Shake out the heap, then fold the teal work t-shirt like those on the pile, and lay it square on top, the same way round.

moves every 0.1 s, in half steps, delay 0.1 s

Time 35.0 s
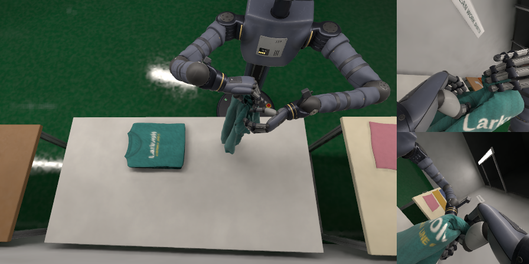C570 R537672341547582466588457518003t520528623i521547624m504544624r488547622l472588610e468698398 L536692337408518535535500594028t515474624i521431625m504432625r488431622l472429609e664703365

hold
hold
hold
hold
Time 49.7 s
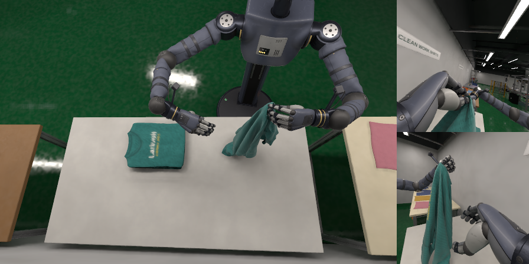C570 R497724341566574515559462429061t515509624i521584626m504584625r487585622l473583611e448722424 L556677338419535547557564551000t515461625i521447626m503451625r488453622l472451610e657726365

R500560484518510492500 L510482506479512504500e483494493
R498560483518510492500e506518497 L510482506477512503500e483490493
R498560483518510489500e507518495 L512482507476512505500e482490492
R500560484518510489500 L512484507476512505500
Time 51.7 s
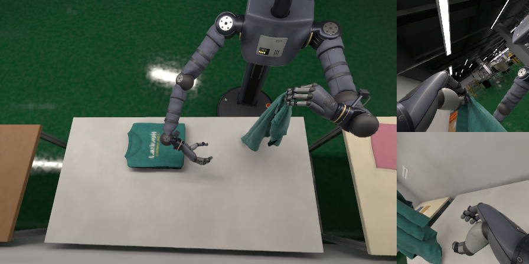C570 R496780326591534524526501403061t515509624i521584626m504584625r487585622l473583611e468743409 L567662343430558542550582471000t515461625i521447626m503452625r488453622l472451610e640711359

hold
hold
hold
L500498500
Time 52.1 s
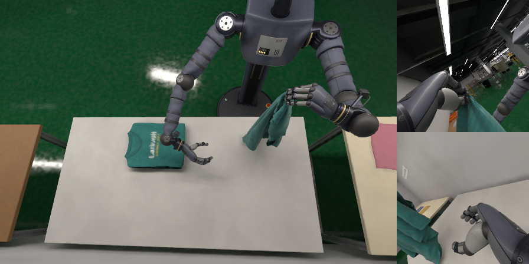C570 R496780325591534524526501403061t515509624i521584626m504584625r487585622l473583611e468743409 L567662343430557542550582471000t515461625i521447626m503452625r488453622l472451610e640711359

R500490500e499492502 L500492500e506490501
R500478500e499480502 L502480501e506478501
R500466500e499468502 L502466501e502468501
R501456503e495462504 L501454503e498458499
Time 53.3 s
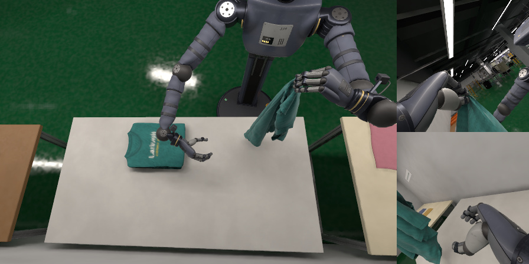C570 R496756325591534524526501403061t515509624i521584626m504584625r487585622l473583611e467722410 L567639343430557542550582471000t515461625i521447626m503452625r488453622l472451610e640689359

R500466500e502464501 L502464501e502466501
R502464501e501466503 L502464501e500466500
R502464501e502464501 L500466500e500466500
R499464502e500462500 L500462500e500464500
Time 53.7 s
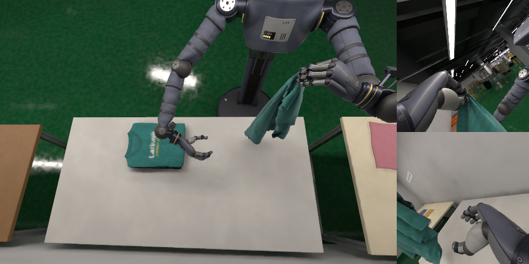C570 R496750325591534524526501403061t515509624i521584626m504584625r487585622l473583611e467714410 L567632343430557542550582471000t515461625i521447626m503452625r488453622l472451610e640681359

R499464502e500464500 L499464502e502466501
R500466500e502464501 L501466503e502468501
R502474501e506466497 L502474501e504474500
R500486500e510478494 L501486498
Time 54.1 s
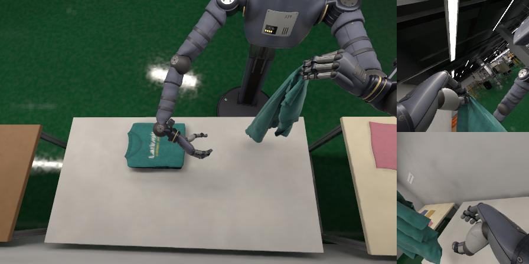C570 R496743325591534524526501403061t515509624i521584626m504584625r487585622l473583611e467706409 L567625343430557542550582471000t515461625i521447626m503452625r488453622l472451610e641674359

Re505492498 L500496500
hold
hold
L500496500
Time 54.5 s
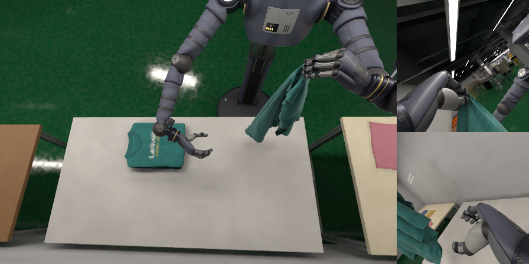C570 R496742325591534524526501403061t515509624i521584626m504584625r487585622l473583611e468706409 L567625343430557542550582471000t515461625i521447626m503452625r488453622l472451610e641673359

hold
hold
hold
hold
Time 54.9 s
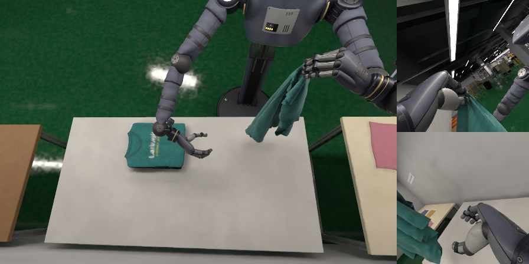C570 R496742325591534524526501403061t515509624i521584626m504584625r487585622l473583611e468706409 L567625343430557542550582471000t515461625i521447626m503452625r488453622l472451610e641673359

hold
hold
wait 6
R511496513499506497500t500506500i500495500m500494500r500495500l499502498
R521490528498514495500i500490500m500490500l499496498e453530579
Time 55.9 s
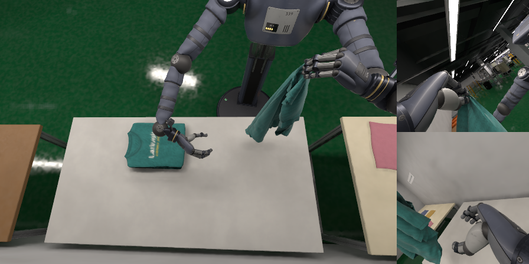C570 R497742325591534524525500403060t515509624i521584626m504584625r487584622l473583611e466707412 L567625343430557542550582471000t515461625i521447626m503452625r488453622l472451610e641673359

R529482542498520495500i500495500m500495500r500495500e447532603
R536476550499524493500t500504500i500495500m500495500r500495500l500498499e449520607
R544476552500526491500t500504500r500495500l500498500e457512602
R549478548500528488500t500504500e472516594
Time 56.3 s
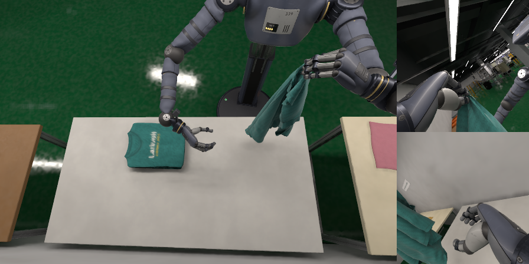C570 R503738334595530509510499400045t515516624i521576626m504576625r487577622l472579609e455711434 L566625343430558542550582471000t515461625i521447626m503452625r488453622l472451610e641673359

R550480542500528488500t501505499i500496499m500498499l500498500e483516582
R548482536499528490500t500501500i500499500m499500500e487508568
R545484530499528490500i500501500m500501500
R544486525500528488500
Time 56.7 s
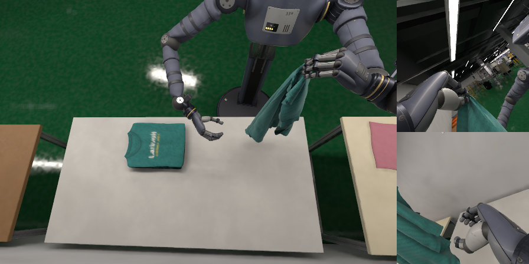C570 R515734342596522485485499401040t515519624i521573625m504574625r487575622l472577609e452713449 L567625343430557542550582471000t515461625i521447626m503452625r488453622l472451610e641673359

R545488518499528490500i500501500
R545490514497528489500t500501500
R543492508497528489500
R544494504497528489500
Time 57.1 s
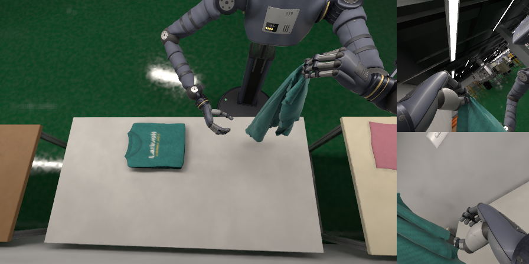C570 R524731345592514465464500407041t515519624i521574625m504575625r487575622l472577609e453716455 L567625343430557542550582471000t515461625i521447626m503452625r488453622l472451610e641673359

R537496503496522491500
R529498502497516494500e517522498
R513498501497510496500
hold
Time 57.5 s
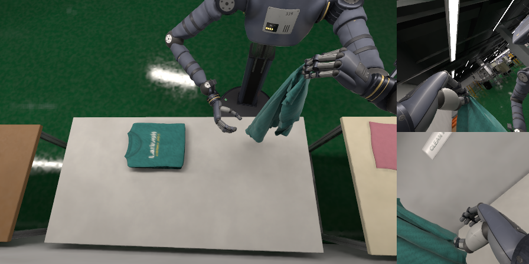C570 R530730345588509453453500412040t515519624i521574625m504575625r487575622l472577609e456721455 L567625343430557542550582471000t515461625i521447626m503452625r488453622l472451610e641673359

hold
R500500500
hold
R503500499t500501500i500499500r500497500l500497500
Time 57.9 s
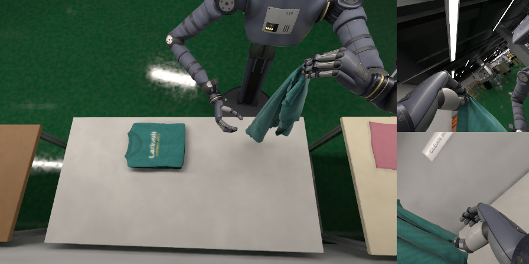C570 R530730345588509452452500412040t515519624i521574625m504575625r487575622l472577609e457721455 L567625343430558542550582471000t515461625i521447626m503452625r488453622l472451610e641673359

R510502499t501511498i500494499m500497499
R519506495t500501500i500499500m500499500r500498500l500498500
R526506490t501512498i500493499m500496500
R532506488t499496501i500501500m500499500
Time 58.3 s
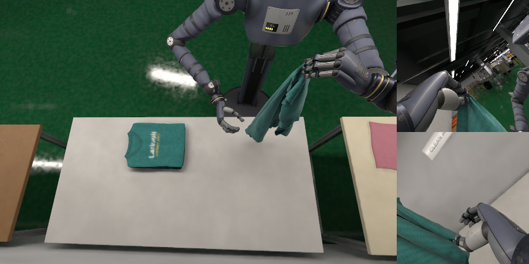C570 R535731343588508452452500412028t516528623i521569625m504572625r487572622l472574609e458723452 L567625343430558542550582471000t515461625i521447626m503452625r488453622l472451610e641673359

R534506485502500501500m500499500
R532504484
R529502482
R528500479
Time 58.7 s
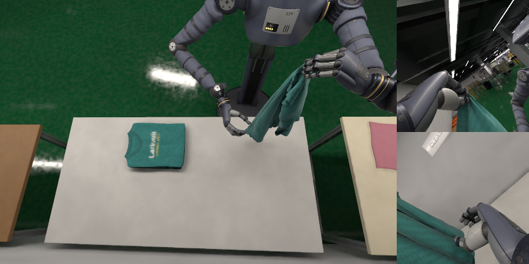C570 R542732339588509453452500412035t515522624i521572625m504572625r487572622l472574609e461724445 L567625343430558542550582471000t515461625i521447626m503452625r488453622l472451610e641673359

R527500476
R525500475
R519498479
R511500485
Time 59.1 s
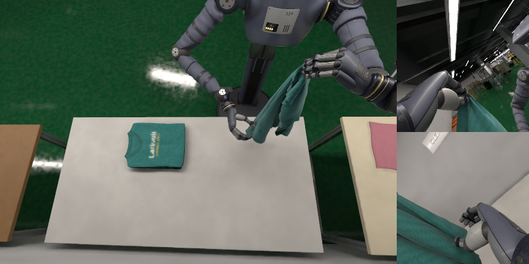C570 R546732334588509453452500412035t515522624i521572625m504572625r487572622l472574609e464725438 L567625343430557542550582471000t515461625i521447626m503452625r488453622l472451610e641673359

R506500494
hold
hold
hold
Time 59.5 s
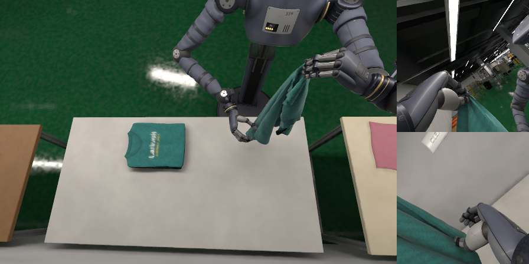C570 R547732334588509453452500412035t515522624i521572625m504572625r487572622l472574609e465725437 L567625343430558542550582471000t515461625i521447626m503452625r488453622l472451610e641673359

hold
hold
hold
hold
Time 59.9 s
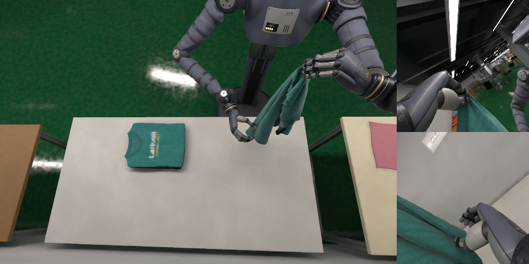C570 R547732334588509453452500412035t515522624i521572625m504572625r487572622l472574609e465725437 L567625343430557542550582471000t515461625i521447626m503452625r488453622l472451610e641673359

hold
hold
hold
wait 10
R500508500
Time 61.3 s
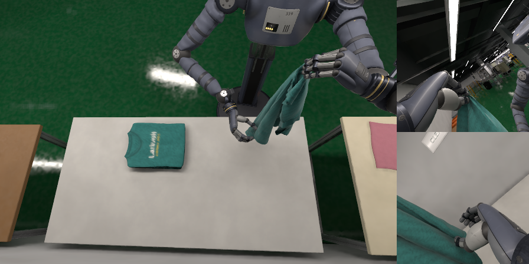C570 R547732334588509453452500412035t515522624i521572625m504572625r487572622l472574609e465725437 L567625343430557542550582471000t515461625i521447626m503452625r488453622l472451610e641673359

R500516500
R501526503
R502532505
R502534508
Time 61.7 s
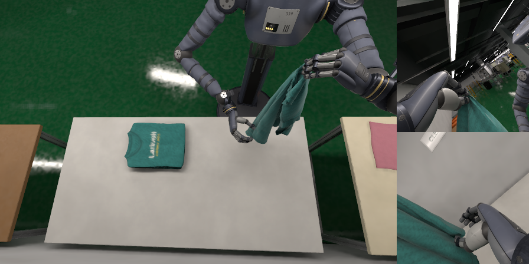C570 R547738334588509453452500412035t515522624i521572625m504572625r487572622l472574609e468729440 L567625343430557542550582471000t515461625i521447626m503452625r488453622l472451610e641673359

R504532509
R506524510
R506516510
R503508506
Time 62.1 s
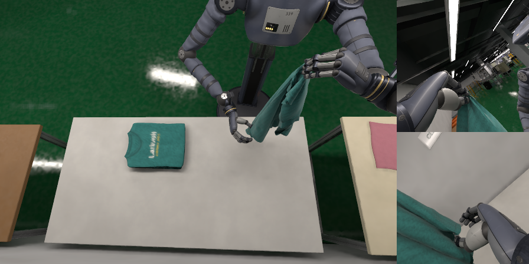C570 R548743336588509453452500412035t515522624i521572625m504572625r487572622l472574609e471733444 L567625343430557542550582471000t515461625i521447626m503452625r488453622l472451610e641673359

hold
hold
hold
hold
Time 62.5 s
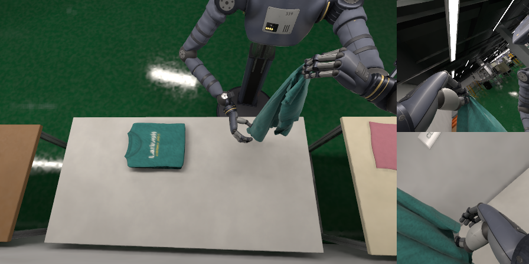C570 R548743336588509453452500412035t515522624i521572625m504572625r487572622l472574609e472734444 L567625343430557542550582471000t515461625i521447626m503452625r488453622l472451610e641673359

hold
hold
hold
hold
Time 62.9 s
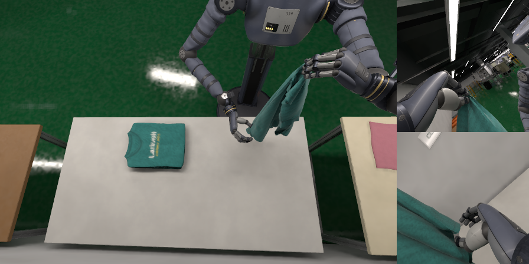C570 R548743336588509453452500412035t515522624i521572625m504572625r487572622l472574609e472734444 L567625343430557542550582471000t515461625i521447626m503452625r488453622l472451610e641673359

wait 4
R502494501
R502486501498500499500
R500476500
R500470500
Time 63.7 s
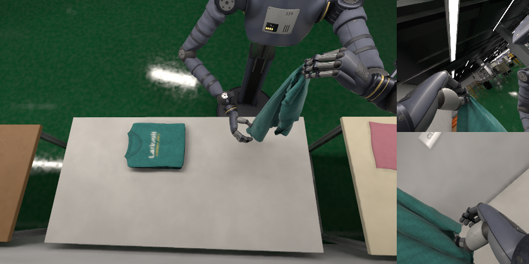C570 R548741336588508453452500412035t515522624i521572625m504572625r487572622l472574609e470732443 L567625343430557542550582471000t515461625i521447626m503452625r488453622l472451610e641673359

R500468500
R501470503
R501476503
R500482500
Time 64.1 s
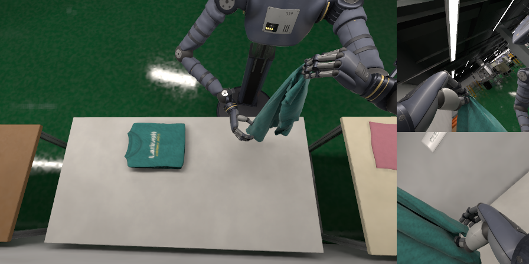C570 R548735336588508452452500412035t515522624i521572625m504572625r487572622l472574609e466728440 L567625343430557542550582471000t515461625i521447626m503452625r488453622l472451610e641673359

hold
hold
hold
hold
hold
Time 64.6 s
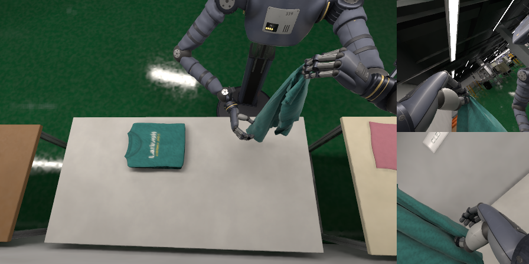C570 R548733336588508452452500412035t515522624i521572625m504572625r487572622l472574609e465727439 L567625343430557542550582471000t515461625i521448626m503452625r488453622l472451610e641673359

Rt500505500i500497500m500496500r500495500l500495500
hold
Rt500505500i500496500m500496500r500495500l500495500
Rt500504500i500497500m500496500r500495500l500495500
Rt500504500i500497500m500496500r500495500l500495500
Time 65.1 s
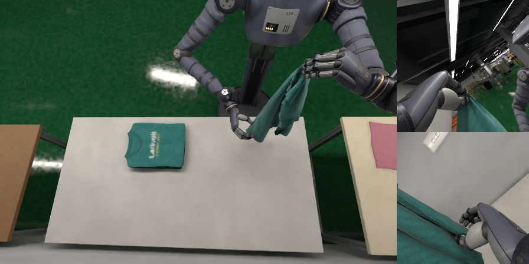C570 R548733336588508452452500412025t515527624i521568625m504567625r487566622l472568609e465727440 L567625343430557542550582471000t515461625i521448626m503452625r488453622l472451610e641673359

Rt500504500i500497500m500496500r500495500l500495500
Rt500504500i500497500m500496500r500495500l501495500
Rt500504500i500497500m500496500r500495500l501495500
Rt500504500i500497500m500496500r500495500l500495500
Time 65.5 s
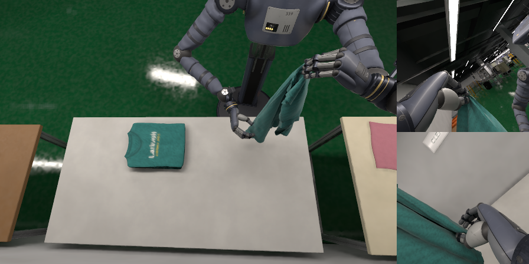C570 R548733336588508453452500412014t515533624i521563625m504561625r487559622l473561609e465727440 L567625343430557542550582471000t515461625i521448626m503452625r488453622l472451610e641673359

Rt500504500i500496500m500496500r500495500l500495500
Rt500504500m500495500r500495500l500495500
Rt500504500i500496500m500495500r500495500l500495500
Rt500505500i500496500m500495500r500494500l500495500
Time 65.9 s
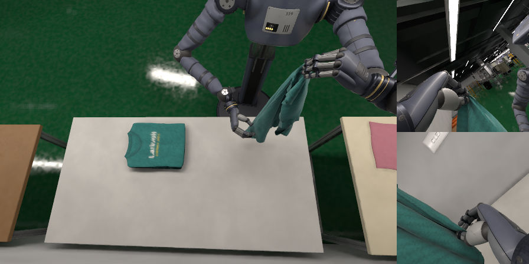C570 R548733336588508453452500412006t515537624i521560625m504556625r487553622l472555609e465727439 L567625343430557542550582471000t515461625i521448626m503452625r488453622l472451610e641673359

Rt500505500i500496500m500495500r500494500l500495500
Rt500505500i500496500m500495500l500495500
Rt500506500i500496500m500495500
Rt500507499i500495500m500494499
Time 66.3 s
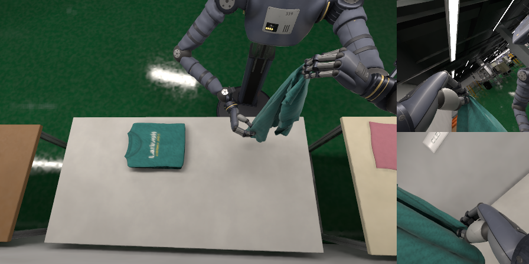C570 R548733336588508453452500412000t515539626i521556626m504552627r487547622l472549609e465727439 L567625343430557542550582471000t515461625i521448626m503452625r488453622l472451610e641673359

Rt500503499i500494500
Ri500493499m500496498
Ri500492498
Rt502522493i499490496m501493497
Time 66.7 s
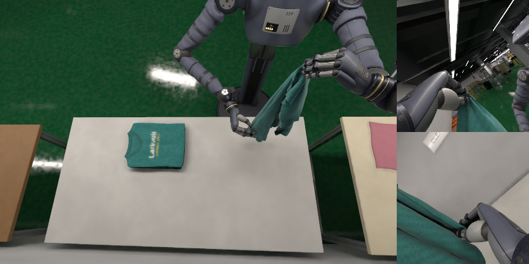C570 R548733336588508452452500412000t515537626i522552626m504551627r487547622l472548609e465727439 L567625343430557542550582471000t515461625i521448626m503452625r488453622l472451610e641673359

Rt504536484i498483492m501489494
Rt506545476i497478489m501486493
Rm502486492
Ri499476488
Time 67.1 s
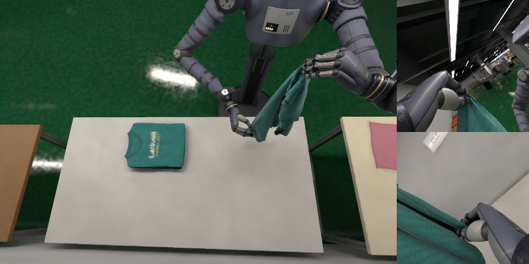C570 R548733336588508453452500412000t516541625i522554626m504551627r487547622l472548609e465727440 L567625343430557542550582471000t515461625i521448626m503452625r488453622l472451610e641673359

hold
hold
Rt505541477
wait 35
R485490498499498502500 L507502499500496500500
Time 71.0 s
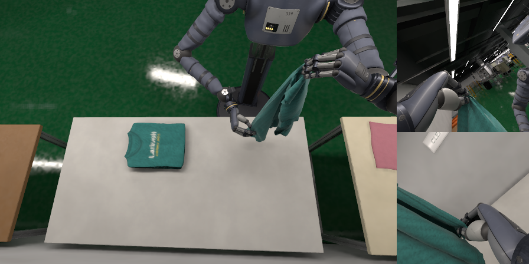C570 R548733336588508453452500412000t516543625i521555627m503550626r487547622l472548609e465727439 L567625343430557542550582471000t515461625i521448626m503452625r488453622l472451610e641673359

R468480496499494506500 L517506498498490499500
R450468490498492512500 L527510497498486499500
R438460488497490514500 L532514495499484497500
R433456488496490516500 L534516492499482497500
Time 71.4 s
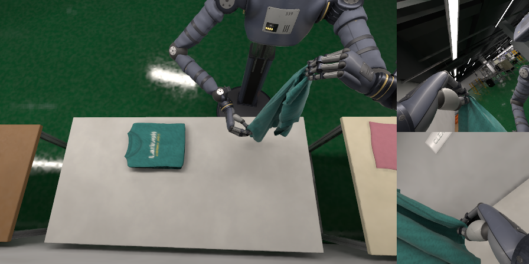C570 R538727334589514457458495410000t516543625i521555627m503550626r487547622l472548609e456716439 L572627342427559534553581475000t515461625i521447626m503452625r488453622l472451610e648676360

R435454489497490517500 L533516494499482497500
R440450489497490517500e454412492 L533516494498482499500
R441448490497490517500e461414496 L533516494498482499500
R445448492497488517500e470428504 L531518494499482497500
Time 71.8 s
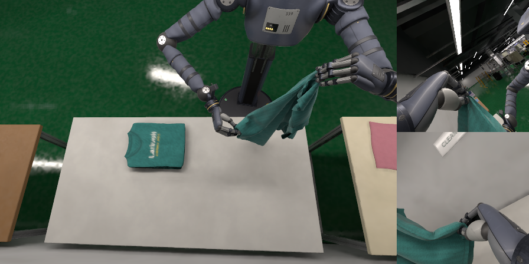C570 R525717332590525463465488407000t516543625i521555627m503550626r487547622l472548609e447698438 L579631340423560523557580482000t515461625i521447626m503452625r488453622l472451610e658681364

R448446494497488517500 L528518495499482497500
R454446497496490516500 L526520494499482497500
R455442498495492518500e484450512 L526520494500482496500
R460442498493494521500e487452511 L525520493500482496500
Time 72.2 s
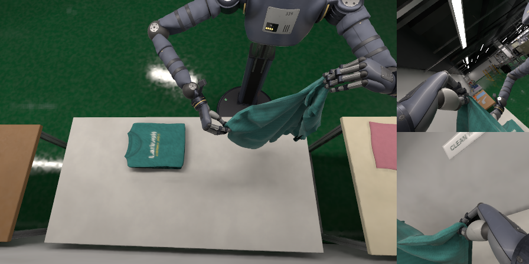C570 R515707331589533469474482405000t516543625i521555627m503550626r487547622l472548609e442686440 L584635338422562513561579489000t515461625i521447626m503452625r488453622l472451610e667684368

R462440499489496524500e489448508 L524520495500480496500
R463436500489496524500e490454513 L524522495500480496500
R463432500490494522500e492460514 L525522493500480496500
R466432499490494522500 L522522494500482496500
